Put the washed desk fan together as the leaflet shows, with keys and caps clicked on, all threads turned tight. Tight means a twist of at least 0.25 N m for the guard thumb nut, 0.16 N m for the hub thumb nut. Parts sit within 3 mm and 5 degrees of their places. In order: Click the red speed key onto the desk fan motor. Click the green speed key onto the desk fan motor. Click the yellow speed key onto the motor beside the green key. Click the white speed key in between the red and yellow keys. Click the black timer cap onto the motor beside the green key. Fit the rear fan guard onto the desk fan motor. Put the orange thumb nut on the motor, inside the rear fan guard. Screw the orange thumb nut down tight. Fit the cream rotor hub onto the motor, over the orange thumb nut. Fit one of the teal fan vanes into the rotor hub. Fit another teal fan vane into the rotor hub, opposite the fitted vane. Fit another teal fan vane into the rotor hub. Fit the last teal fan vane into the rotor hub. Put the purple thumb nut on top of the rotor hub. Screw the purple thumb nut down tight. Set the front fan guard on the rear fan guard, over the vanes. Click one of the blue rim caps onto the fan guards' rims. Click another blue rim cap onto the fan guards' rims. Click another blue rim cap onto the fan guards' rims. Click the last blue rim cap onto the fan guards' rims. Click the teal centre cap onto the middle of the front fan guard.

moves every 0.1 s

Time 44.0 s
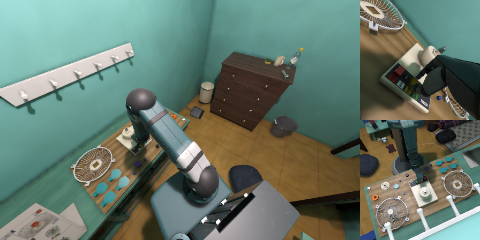C550 R422701363503600506420499559010t515528624i516562625m506545563e468567326

R524483517501505499500i499502500m500500502
R537490528501508499500t500498500i499503500m500501504
R547495537502510498500m500498507
R553498540502511498500t500501500m500499504
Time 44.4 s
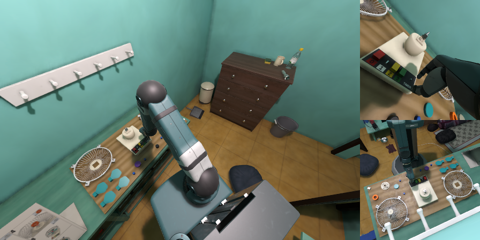C550 R438697376506600508427499569014t515526624i515566625m506544568e477562330

R554500541502511497500i500501500m500497505
R554502541503510497500m500499504
R554504542503509497500
R554505542503509496500
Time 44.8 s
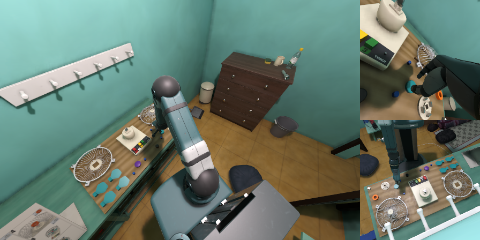C550 R460698393511599510438499578013t515527624i515567625m506542572e488563339

R555505542502509496500m500501502
R555505541502509496500
R555505541502509497500
R555506541502508497500m500501501
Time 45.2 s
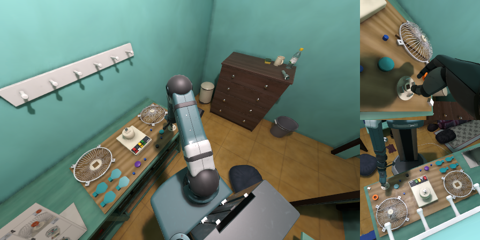C550 R479700408516598510447499585013t515527624i515567625m506543573e499567347

R555507541502508496500
R554507541502508497500
R551506539501508497500
R542505531501506498500
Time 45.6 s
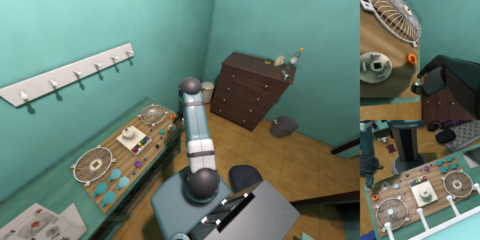C550 R502703427522597510458500591013t515527624i515567625m506544574e511573354

R532504523501504498500
R518502512501502499500
R507501504
hold
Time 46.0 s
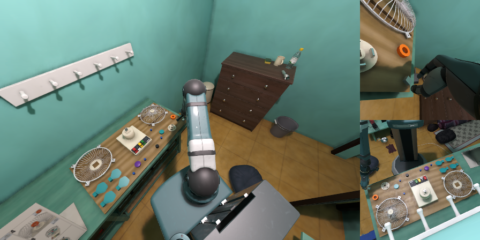C550 R509704431523597510461500592013t515527624i515567625m506544574e515577356

R500500500500500500500
hold
R499501500
R496509500500500501500
R493518501
R495520501499501501500
